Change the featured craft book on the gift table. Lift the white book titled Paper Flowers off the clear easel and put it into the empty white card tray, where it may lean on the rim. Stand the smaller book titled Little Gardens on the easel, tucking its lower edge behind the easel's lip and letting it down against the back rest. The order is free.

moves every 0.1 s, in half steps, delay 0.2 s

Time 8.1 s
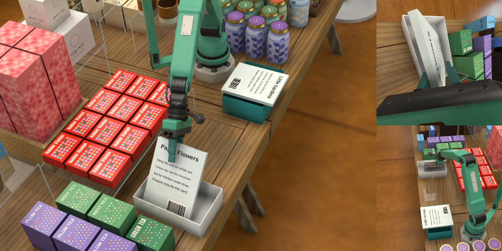C546 R468800501487580441461441429041

R519526533
R519526533500498500509
R519526533
R519526533500498500510
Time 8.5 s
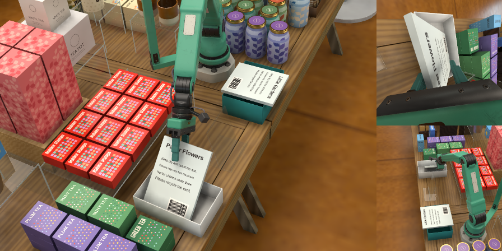C546 R471805507488579440462441429060

R519526533
R518524530500498500500
R512516521
hold
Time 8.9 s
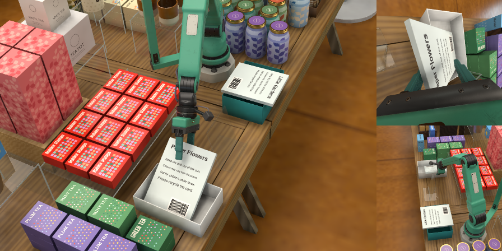C546 R474810513489579440463441428071

hold
hold
hold
R508482513502498501500
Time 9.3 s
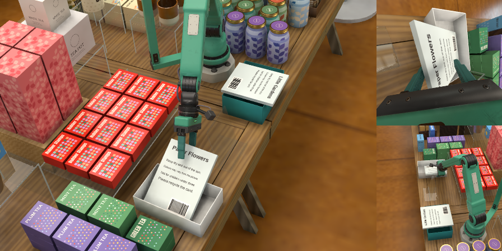C546 R475812515489579440464441428070

R515462527
R517434531503496500500
R515418530507496500486
R524420543522488500500
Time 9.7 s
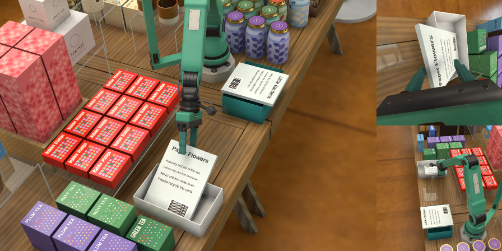C546 R477807518490579440464441428070

R536434564538482502491
R548452578549474503500
R559462580553472501500
R571474576553470501500
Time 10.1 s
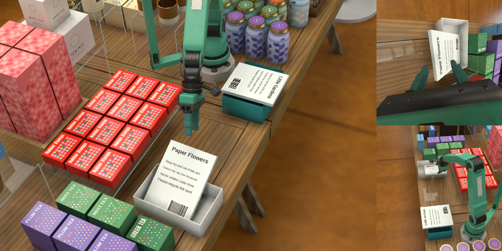C546 R482794527493588452471453417056

R583482573552468499500
R594490568552466499500
R601498565550464501500
R606508561549462503500
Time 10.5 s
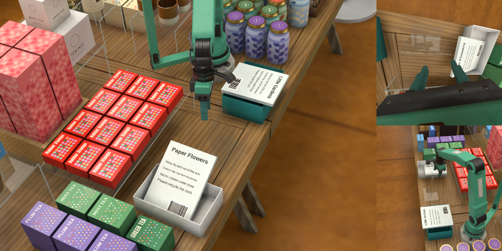C546 R495789540499598482489482402056

R610514559547462503500
R611520558548462504500
R609522557547460506500
R608526555546460508500
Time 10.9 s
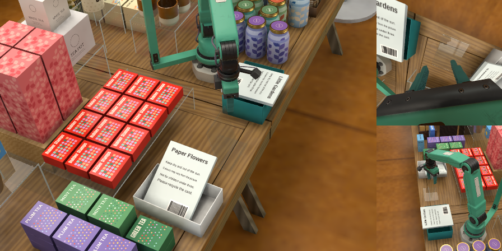C546 R514790552498599512512512401056

R606528554544460511500
R604532553544462514500
R600534552545462516500
R597538553545462519500
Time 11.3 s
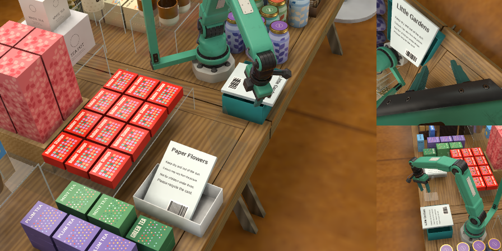C546 R535794562486592538534540415056

R593540555544464521500
R585542559543468525500
R576546563542470527500
R565550565542472531500
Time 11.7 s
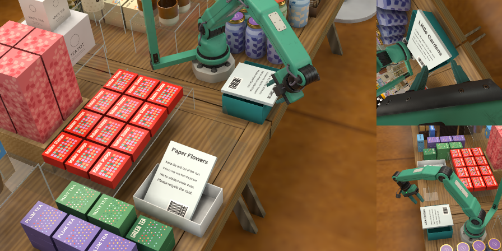C546 R553800573464575556544566439056

R556552566542474534500
R548550565538478536500
R541546560532480534500
R526532540520486524500
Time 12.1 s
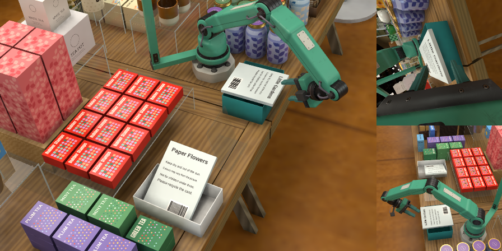C546 R565809585441549564537587467056

hold
R500504503
hold
hold
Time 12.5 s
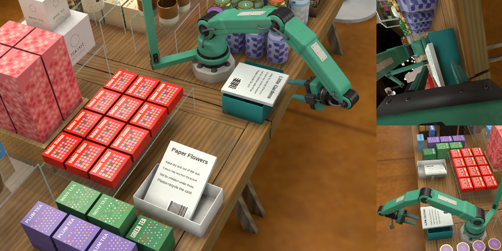C546 R570814592430533564526594480056

hold
hold
R498500499
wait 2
R500500497500500500500
hold
R500500500
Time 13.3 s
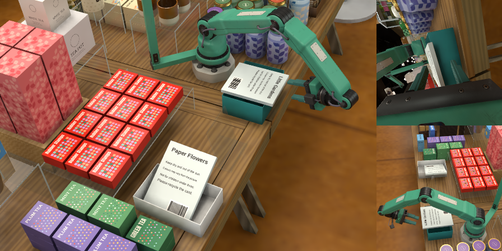C546 R569815592430533564527594480056

R498500503502500501497
R489500512504500505500
R478502521509500508500
R468502529511500512500
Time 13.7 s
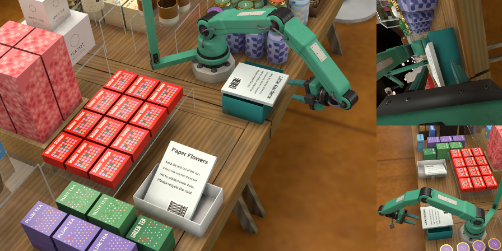C546 R569815592430532564526595481056

R467502530512500514500
R468502529512500514500
R469502527512500514500
R474500523511500512500
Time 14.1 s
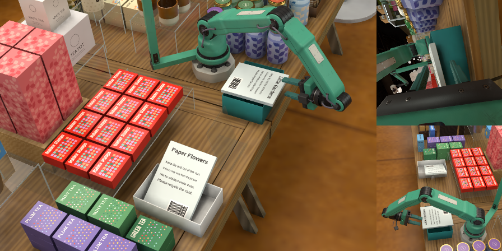C546 R564815597428523566519597487053

R480498518510500510497
R488498511
hold
hold
